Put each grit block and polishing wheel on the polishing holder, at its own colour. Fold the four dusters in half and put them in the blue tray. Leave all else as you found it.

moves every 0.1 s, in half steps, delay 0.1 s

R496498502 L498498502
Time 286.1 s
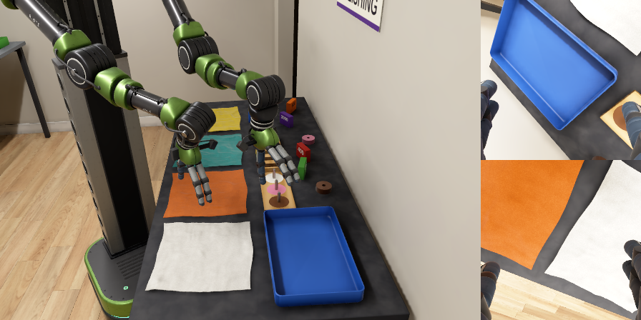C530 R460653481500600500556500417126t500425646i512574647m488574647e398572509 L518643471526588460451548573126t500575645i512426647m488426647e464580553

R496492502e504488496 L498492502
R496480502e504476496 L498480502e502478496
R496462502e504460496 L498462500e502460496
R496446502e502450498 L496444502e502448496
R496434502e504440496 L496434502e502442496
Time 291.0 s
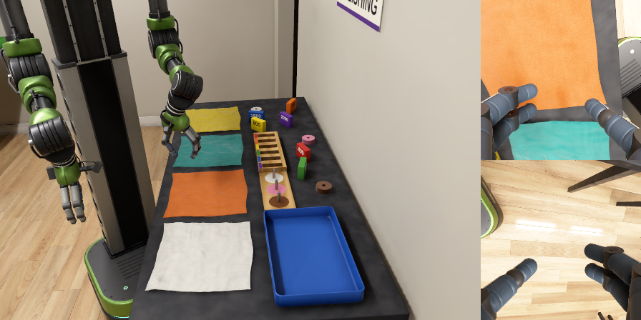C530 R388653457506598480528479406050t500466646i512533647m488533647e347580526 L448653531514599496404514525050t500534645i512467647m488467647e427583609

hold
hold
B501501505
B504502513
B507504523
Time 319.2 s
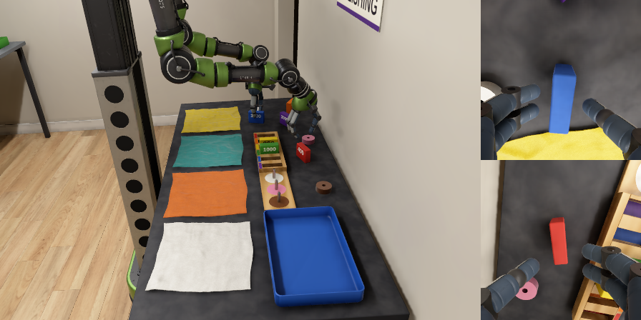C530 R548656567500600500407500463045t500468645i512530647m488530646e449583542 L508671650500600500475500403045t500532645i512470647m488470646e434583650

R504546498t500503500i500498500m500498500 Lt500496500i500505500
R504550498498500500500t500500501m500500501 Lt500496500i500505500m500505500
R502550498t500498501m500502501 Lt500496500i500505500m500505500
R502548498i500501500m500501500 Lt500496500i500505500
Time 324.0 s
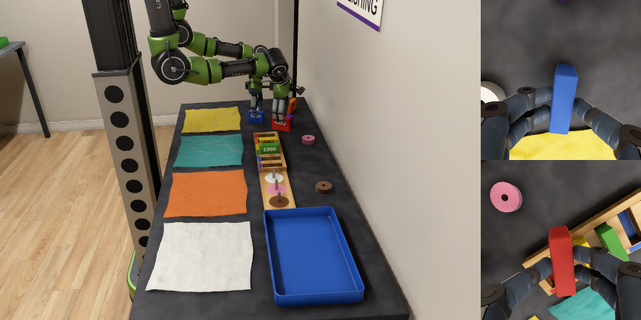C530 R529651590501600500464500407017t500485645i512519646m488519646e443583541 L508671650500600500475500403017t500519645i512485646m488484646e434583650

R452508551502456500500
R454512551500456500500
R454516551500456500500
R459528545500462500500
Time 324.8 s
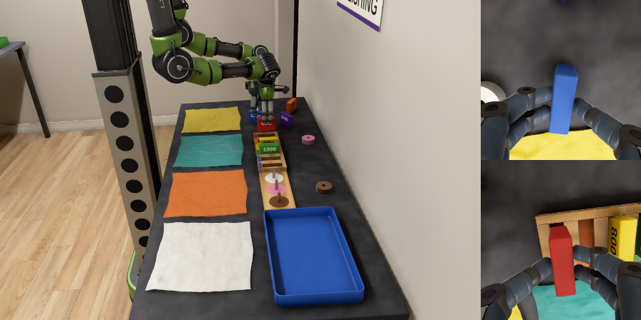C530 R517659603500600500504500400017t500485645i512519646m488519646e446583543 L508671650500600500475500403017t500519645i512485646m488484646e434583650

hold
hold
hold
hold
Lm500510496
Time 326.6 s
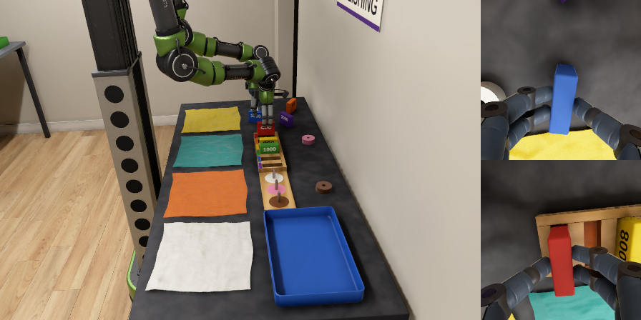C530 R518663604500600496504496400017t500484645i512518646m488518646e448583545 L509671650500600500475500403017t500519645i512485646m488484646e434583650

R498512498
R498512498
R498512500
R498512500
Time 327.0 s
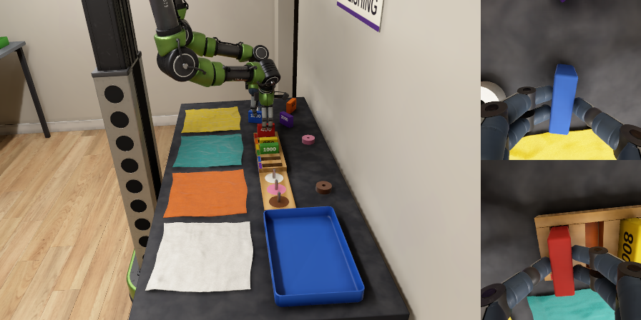C530 R518665604499600496504496400017t500484645i512518646m488518646e449583545 L508671650500600500475500403017t500519645i512485646m488484646e434583650

R498510500
R498510498
R498510498
R498508498
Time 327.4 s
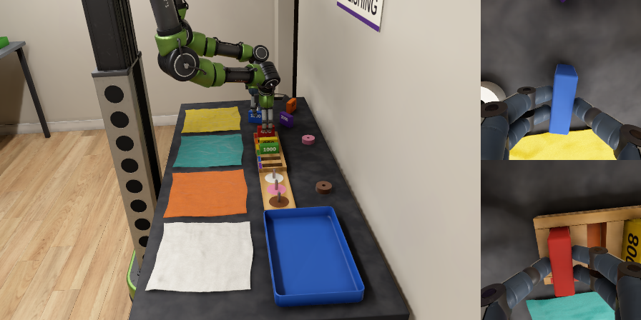C530 R517668604499600496504496400017t500484645i512518646m488518646e449582546 L508671650500600500475500403017t500519645i512485646m488484646e434583650

hold
hold
hold
Rt500507498i500495499m500495499
Rt500501500i500499500m500499500
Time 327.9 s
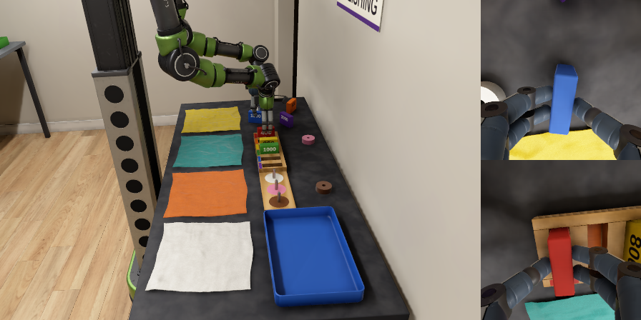C530 R517668604500600496504496400017t500484645i512518646m488518646e450582546 L508671650500600500475500403017t500519645i512485646m488484646e434583650

Rt500499500i500501500m500501500
Rt500497500i500503500m500502500
Rt500496500i500503500m500503500
hold
Ri500501500
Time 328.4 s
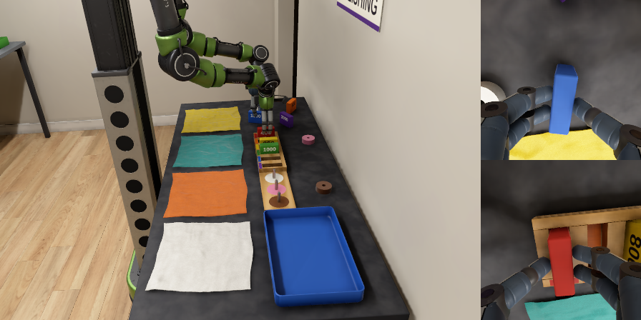C530 R517668604499600496504496400022t500481646i512520646m488520646e450582546 L508671650500600500475500403017t500519645i512485646m488484646e434583650

Rt500497500i500499500
R498490500i500499500m500499500
R498472500i500500501m500499500
R504450498504504500500i500501500
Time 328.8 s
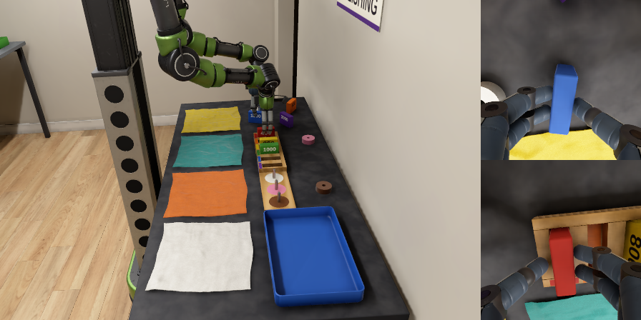C530 R517668604499600496504496400027t500477646i512521646m488522646e449582545 L508671650500600500475500403017t500519645i512485646m488484646e434583650

R518430497506510498500m500501500
R536430495506520498500t500493500i500507500m500508501
R555446492504530498500t500485499i500516500m500516500
R569468491502538500500t500478499i500522500m500522500
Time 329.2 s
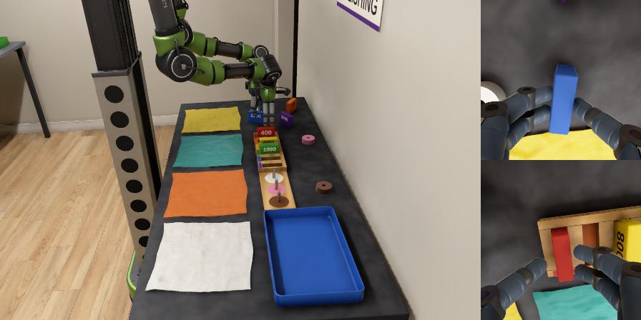C530 R521658604500600499497499400033t500474646i512524647m488524647e448583545 L508671650500600500475500403017t500519645i512485646m488484646e434583650

R575486489502542500500t500483500i500518500m500518500
R577496490500542500500
R579502490500542498500t500496500
R579504492500542498500
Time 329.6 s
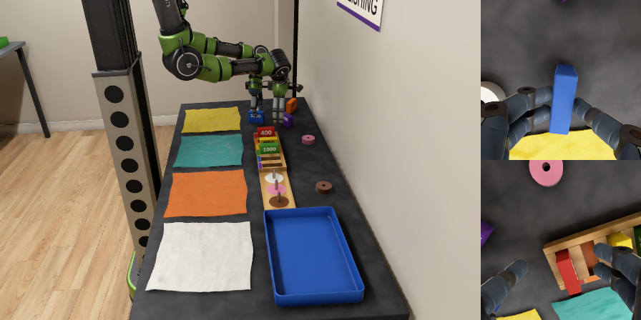C530 R534655602499600500474500403072t500455646i512544647m488544647e455582547 L509671650500600500475500403017t500519645i512485646m488484646e434583650

R577508490500542498500
R577510490500542498500
R577516492500542498500
R571524491500540498500
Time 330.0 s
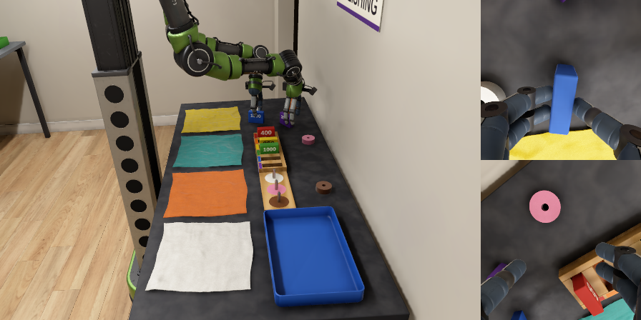C530 R547657601500600500451500413073t500454645i512544647m488545647e464579551 L508671650500600500475500403017t500519645i512485646m488484646e434583650

R559534494500536500500
R544540495500528500500
R528542498498520500500
R514534499
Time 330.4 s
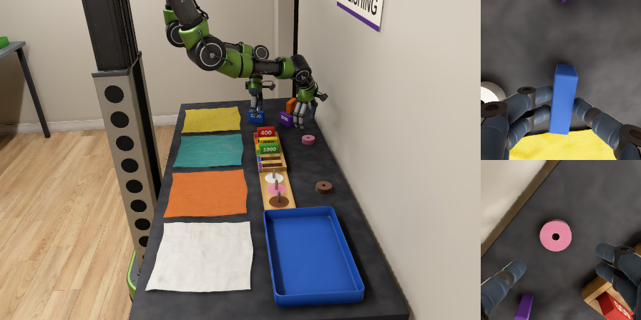C530 R556662600499600500436500423073t500454645i512544647m488545647e471577553 L509671650500600500475500403017t500519645i512485646m488484646e434583650

R504520498500506498500
R500508498500502498500
hold
hold
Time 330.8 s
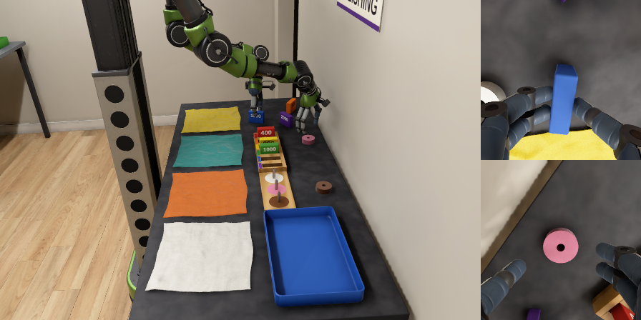C530 R558666600500600500432500426073t500454645i512544647m488545647e474576555 L508671650500600500475500403017t500519645i512485646m488484646e434583650

hold
R500516500t500502500i500499500m500499500
R500536502t500507500i500495500m500496500
R500552502502498500500t500503500i500498500m500498500
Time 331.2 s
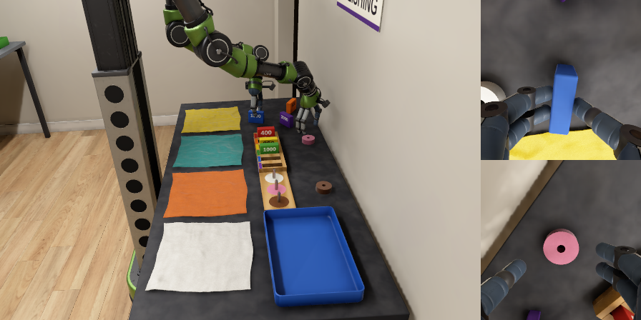C530 R559669600500600500432500426071t500456645i512544647m488544647e476575556 L508671650500600500475500403017t500519645i512485646m488484646e434583650

R500556500t500508500i500494500m500494500
R500548498t500498500i500501500m500501500
R498538498m500501500
R498522498
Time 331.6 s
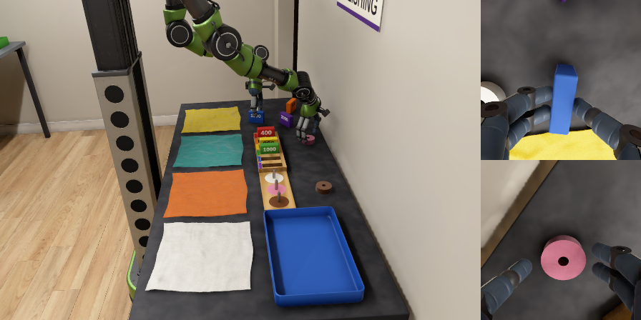C530 R559677600500600500433500426066t500458646i512541647m488542647e483571559 L509671650500600500475500403017t500519645i512485646m488484646e434583650

hold
hold
hold
hold
Rt500504500i500496500m500496500
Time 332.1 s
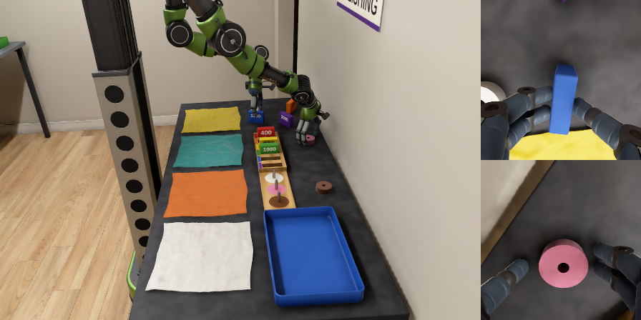C530 R559679600500600500433500426069t500456645i512542647m488543647e485570559 L508671650500600500475500403017t500519645i512485646m488484646e434583650

Rt500505500i500495500m500495500 Lt500490497
Rt500505500
Rt500505500i500495500m500495500
Rt500505500i500495500m500495500
Rt500505500i500495500m500495500
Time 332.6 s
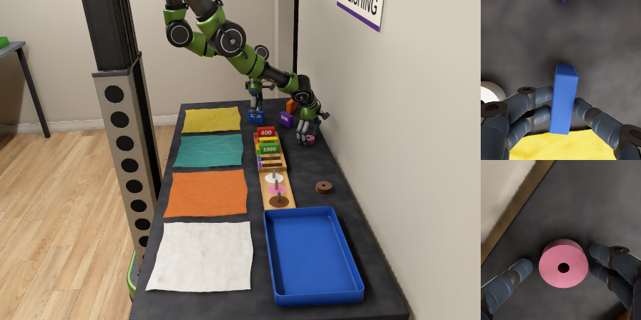C530 R559679600500600500433500426058t500462646i512537647m488537647e485570559 L508671650500600500475500403017t500519645i512485646m488485646e434583650

Rt500505500i500495500m500495500
Rt500505500i500495500m500495500
Rt500505500i500495500m500494500
Rt500505500i500495500m500494500
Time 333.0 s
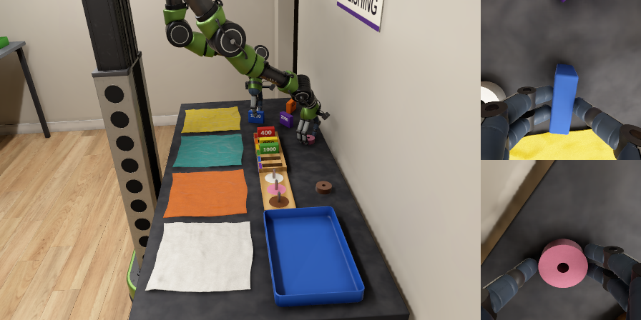C530 R559679600500600500433500426047t500468646i512532647m488532647e485570559 L508671650500600500475500403017t500519645i512485646m488485646e434583650

Rt500501500i500495500m500499500
Ri500498500
Rt500505499i500497499m500496499
Rt500510497i500495498m500492498
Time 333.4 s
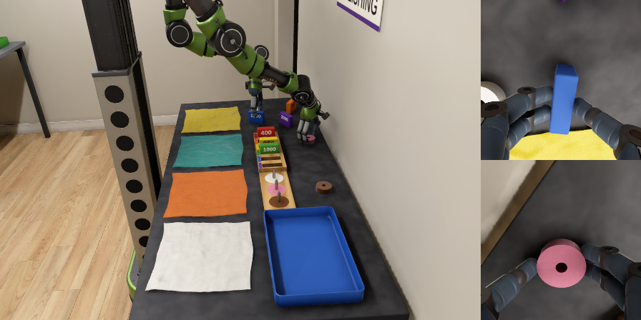C530 R559679600500600500433500426044t500468646i512529647m488531647e485570559 L508671650500600500475500403017t500519645i512485646m488485646e434583650

Rt500513497i500492498m500490498
Rm500490498
Ri500491498
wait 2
R496478498500502498500 L498478498
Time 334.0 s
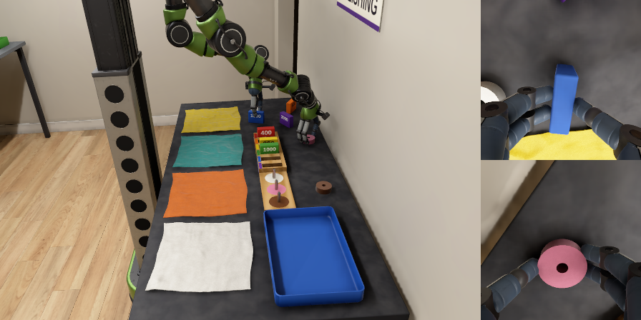C530 R559679600500600500433500426042t500471645i512529646m488530647e485570559 L508671650500600500475500403017t500519645i512485646m488485646e434583650

R494456494 L498454498500498502500
R491428487500504500500 L499426490
R488410477500506500500 L500410478500496502500
R477412454498512500500 L504414450502492500500
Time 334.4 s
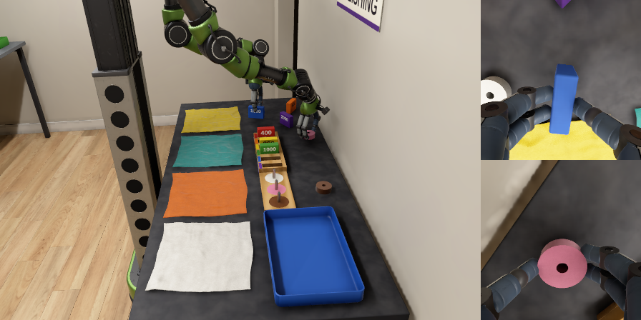C530 R558669599500600500432501427042t500471645i512529646m488530647e475575555 L509661649500600500476500403017t500519645i512485646m488485646e431583649

R467428431498518500500 L508430422502490500500
R460448411500522500500 L509452400500490500500
R457464403500524500500 L512466389500490500500
R453476396500524500500 L512476385498490500500
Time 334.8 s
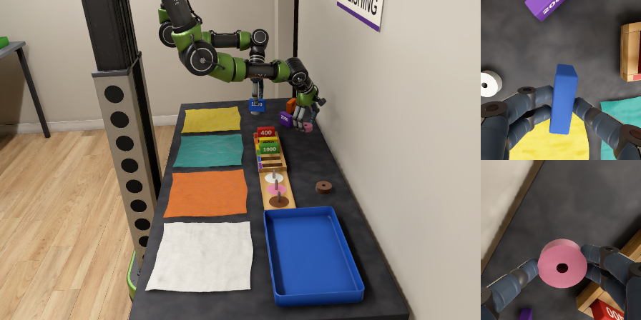C530 R553659586501600500424501435042t500471645i512529646m488530647e460581547 L510651635499600501481501402017t500519645i512485646m488485646e428583650

R453484396500524500500 L513482383498490500500
R451490396500524500500 L511488382498490500500
R451492396498524500500 L511492380498490500500
R451494396498524500500 L511496380498490500500
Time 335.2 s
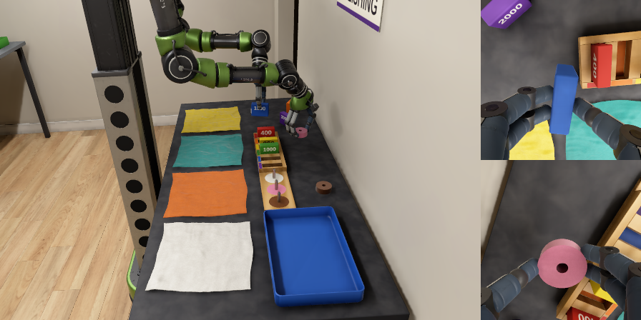C530 R546657571501600501417501445042t500471645i512529646m488530647e450583542 L512649618499600501486501401017t500519645i512485646m488485646e430583651

R453496396498524500500 L513496383498490500500
R453498396500524500500 L513498383498490498500
R453500398500524500500 L513498383498490498500
R451500398500524500500 L511502382498490500500
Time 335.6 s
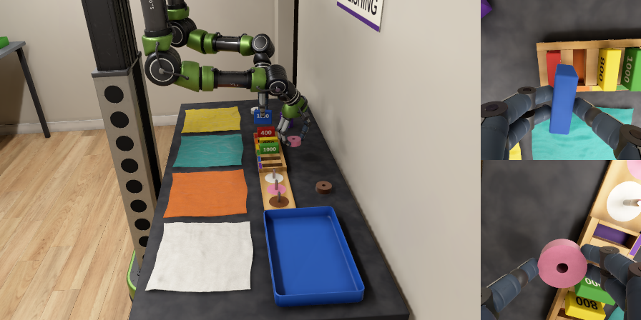C530 R538657554501600500410501457042t500471645i512529646m488530647e439583540 L514649598499600501492501400017t500519645i512485646m488485646e437583650

R451502396498524500500 L511502382498490500500
R451504396498524502500 L511504382498490500500
R451506396498524502500 L511506382498490500500
R453506398498524500500 L512512385498490498500
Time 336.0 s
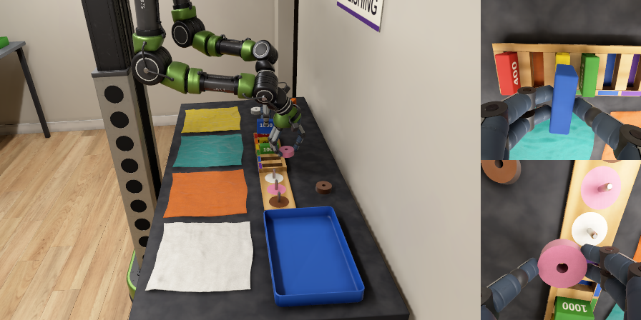C530 R530657534500600500404500472042t500471645i512529646m488530647e429582542 L517650576499600500499500400017t500519645i512485646m488485646e447582642

R453510400500524500500 L512520391500490498500
R458518413498520500500 L509536410
R465528429498516500500 L505548436498494500500
R475534454498512500500 L501552464498496500500
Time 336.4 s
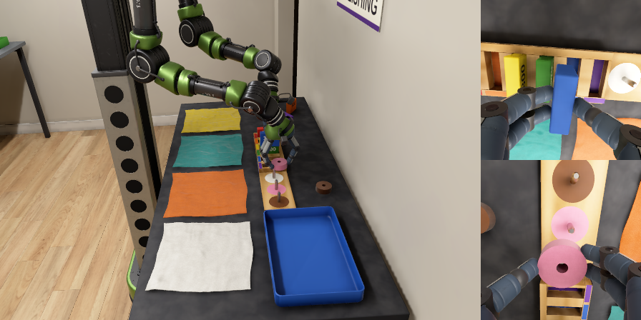C530 R523660519501600500401501483042t500471645i512529646m488530647e427582545 L519655560499600501503501400017t500519645i512485646m488485646e455579633

R486534473 L499544482
R493524489 L498528494
hold
hold
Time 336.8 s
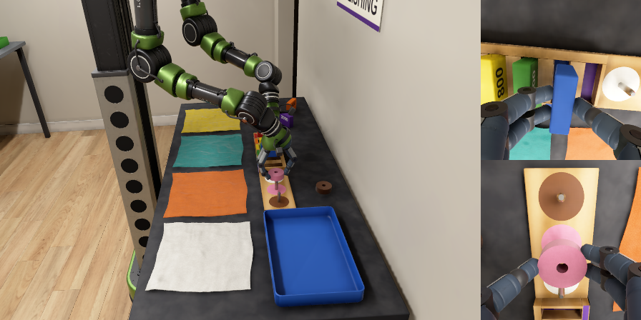C530 R521665515500600500401500486042t500471645i512529646m488530647e428582546 L519661557499600500504500400017t500519645i512485646m488485646e458578630

hold
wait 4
R498498504
hold
hold
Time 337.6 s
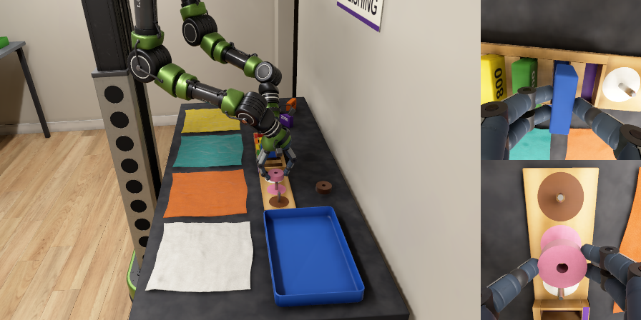C530 R521665515501600500401500486042t500471645i512529646m488530647e428582545 L519661557499600500504500400017t500519645i512485646m488485646e458578630

hold
R500498502 L498500502
R502502500502500502500 L500502504498498498500
R502506498504500502500 L500506506496494498500
R502510498 L499508508
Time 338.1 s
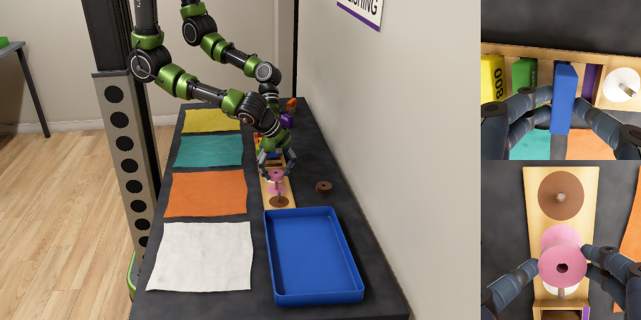C530 R521666515500600501401500486042t500471645i512529646m488530647e429582545 L519662557500600499505499400017t500519645i512485646m488485646e457578630

R500512500 L500508506
R500512502 L498506504
R498512502 L498506502
R498512502 L498506500
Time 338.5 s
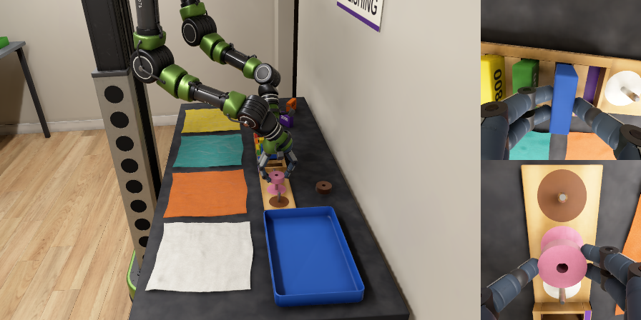C530 R522668515499600502401500486042t500471645i512529646m488530647e430582545 L519663558500600499507499400017t500519645i512485646m488485646e457578631

R498512502 L498506500
R498512502 L498506500
R498512502 L498506502
R498512502 L498506502
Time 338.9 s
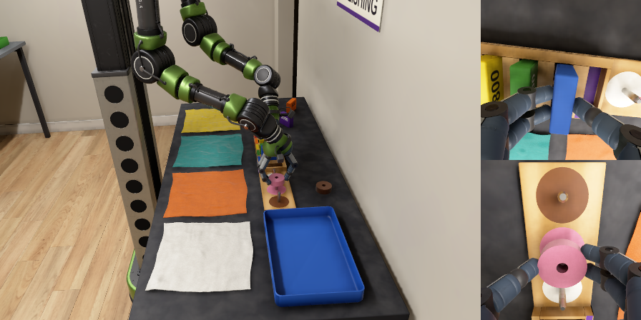C530 R521670515499600502401500486042t500471645i512529646m488530647e431582544 L519665558500600499507499400017t500519645i512485646m488485646e457578630

R498512500 L498506502
R498510500 L498506502
R498512502 L498506502
R498512502 L498506502
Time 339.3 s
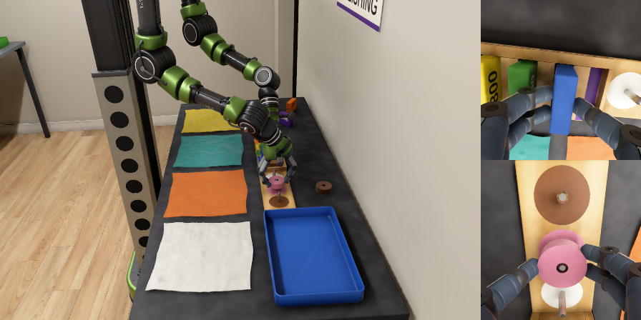C530 R521672515499600502401500486042t500471645i512529646m488530647e431583544 L519666558500600499507499400017t500519645i512485646m488485646e458578630

R500512502 L498506502
R500512502 L498506502t500489496m500509497
R498512502 L498506502
R498512502 L500506500
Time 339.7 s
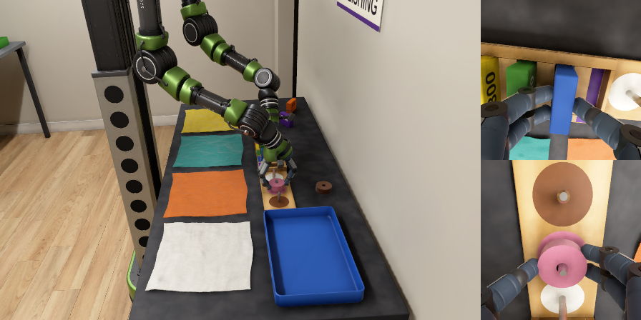C530 R522675515499600502401500486042t500471645i512529646m488530647e432583544 L519667558500600499507499400017t500519645i512485646m488485646e458578630

R498510502 L500506500
R498508502
L498502502
hold
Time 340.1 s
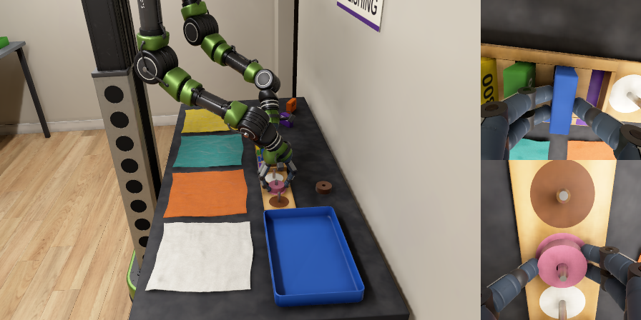C530 R522676515499600502401500486042t500471645i512529646m488530647e433583543 L519668558500600499507499400017t500519645i512485646m488485646e459578629

hold
R498498500t500506499i500495499m500493499 L498498502t500493497i500506498m500505498
R498494500t500501500i500499500m500499500 L498494502t500499500i500501500m500501500
R498484500t500499500i500501500m500501500 L498478502t500501500i500499500m500499500
R498474502t500498500i500503500m500503500 L498458504t500502500i500497500m500497500
R498458502t500497500i500504500m500504500 L502436522502508500500t500502500
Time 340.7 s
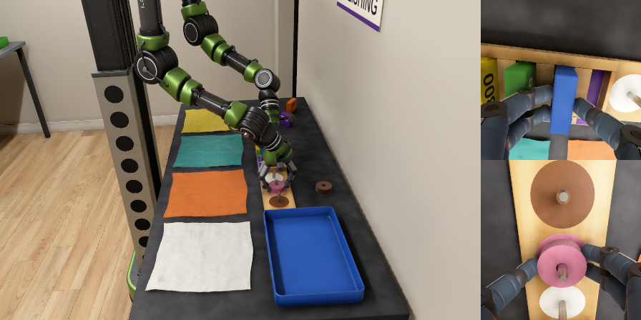C530 R522675515499600502401500486044t500469645i512530647m488531647e432583544 L519666558500600499507499400020t500521645i512484647m488483646e458578630

R498444502498500500500t500500499i500501500m500500499 L507426545502516500500t500499500i500500499m500500499
R504434502t500493500i500507500m500506500 L515436575502526500500t500506500i500492500m500493500
R510434503t500487500i500513500m500512500 L521456598502534500500t500510500i500487500m500488500
R524442504 L526476610500540500500m500488501
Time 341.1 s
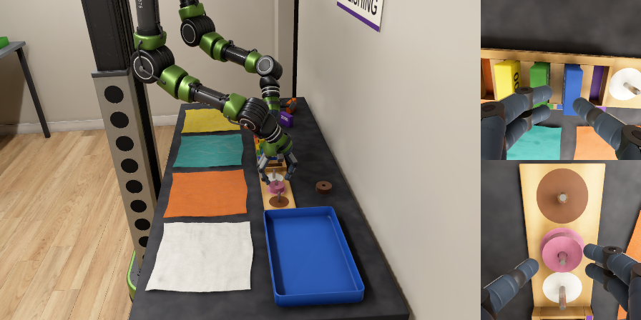C530 R522666515500600501401500486052t500465645i512534647m488535647e429582545 L521656566500600499497499400026t500523645i512480646m488480646e454580636

R540452503498500500500t500491500 L528488616500542500500
R554466502 L528494616500544500500
R560478500 L528498616502544500500
R564488501 L526500616502544500500
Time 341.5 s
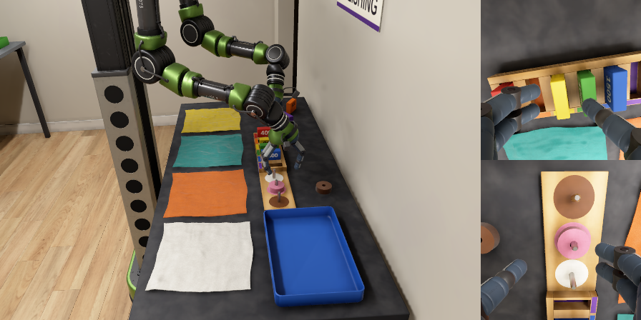C530 R529659516500600500401500487073t500454645i512544647m488545647e434583542 L526653585501600499473499404044t500531645i512470646m488470647e455580641

R566496501 L525502618502544500500
R566500501 L525504618502544500500
R566502503 L525504618502544500500
R566506503 L528504616502542500500
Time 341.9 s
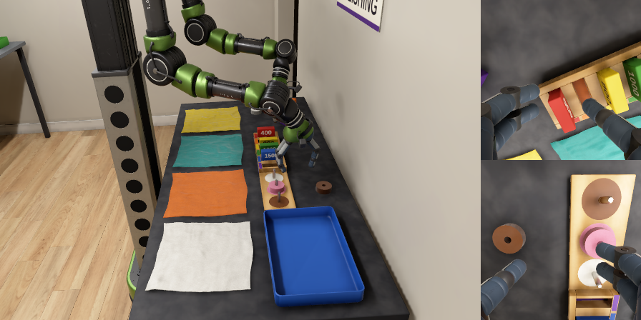C530 R539659515499600500401499487074t500454645i512545647m488545647e441583540 L530654602500600499452500412045t500532645i512470646m488470647e457580643

R566508503 L525506618502542500500
R564512503 L528508616502544498500
R562516501 L526510614504544498500
R552522502 L523514604506540496500
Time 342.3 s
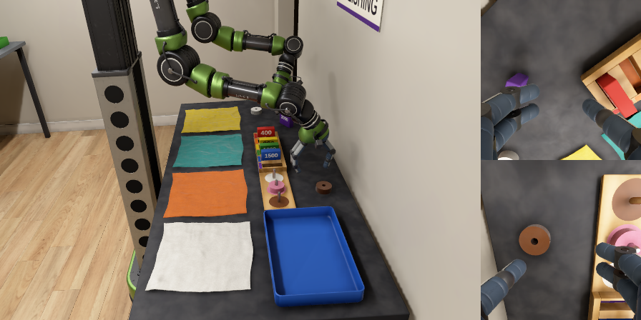C530 R551660516499600500401499487074t500454645i512545647m488545647e455582536 L535655624501600500430500429045t500532645i512470646m488470647e465578647

R540526501 L518518590506534494500
R526526502 L513520567507526492500
R518522501 L509520547507518492500
L504514526504512494500
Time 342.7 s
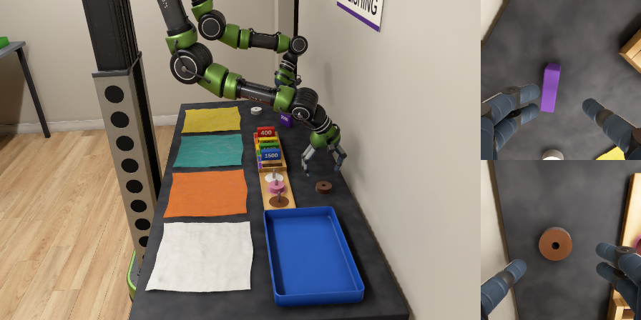C530 R558665516499600500401499487074t500454645i512545647m488545647e462580534 L539658638504600502418504443045t500532645i512470646m488470647e468577649

hold
hold
R498500500
hold
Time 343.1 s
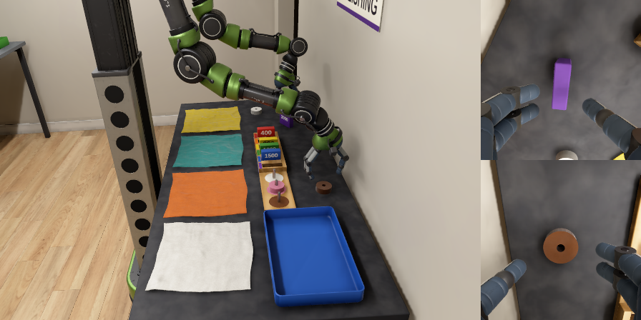C530 R559666516500600500401500487074t500454645i512545647m488545647e463580534 L540660640506600503416507447045t500532645i512470646m488470647e468577650

hold
R500512500t500503500i500498500m500499500 L502510502498498506500t500499500i500501500m500502500
R500526500t500507500i500495500m500496500 L504522502495498510500t500494499i500504499m500505499
R502538500t500503500i500498500m500499500 L506530502495498510500t500498500i500501500m500502500
R502540500t500499500m500499500 L504534500495500508500t500493499i500505499m500505499
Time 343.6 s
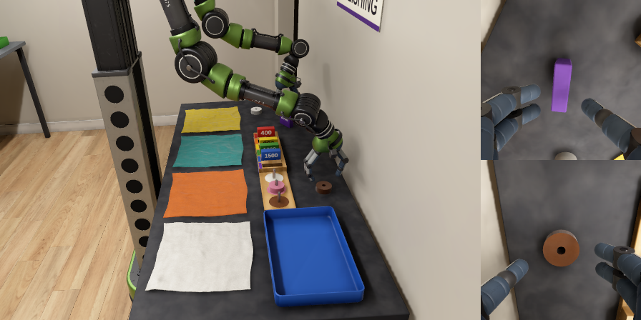C530 R559669516500600500401500487068t500458645i512542647m488544647e464580534 L540662640503600502416503446040t500529645i512471646m488472646e471576650

R502540500t500497500i500501500 L502534500t500502501i500499501m500498501
R498540500 L500532500
R496534502i500501500 L496528502
R496526502 L498522502
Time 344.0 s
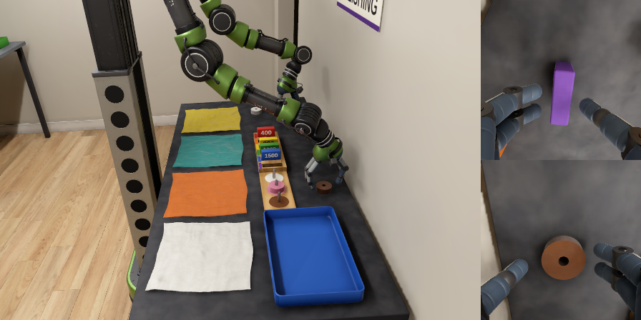C530 R560677516500600500401500487070t500456645i512542647m488543647e469578532 L541669640500600500416500446041t500529646i512471647m488472647e479572650

R496516502 L496514502
hold
hold
hold
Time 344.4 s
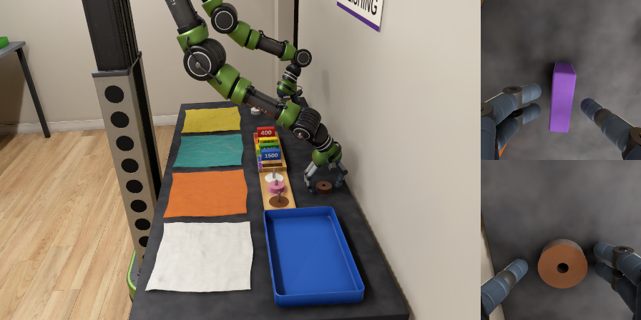C530 R560679516500600500401500487070t500456645i512543647m488543647e471578532 L540671640500600500416500446042t500530646i512471647m488471647e480572650

L498498500
hold
R498498500t500505500i500495500m500495500 Lt500495500i500505500m500506500
hold
Rt500505500i500495500 Lt500495500i500505500
Rt500505500i500495500m500495500 Lt500495500i500505500m500506500
Rt500505500i500495500m500495500 Lt500495500i500505500m500506500
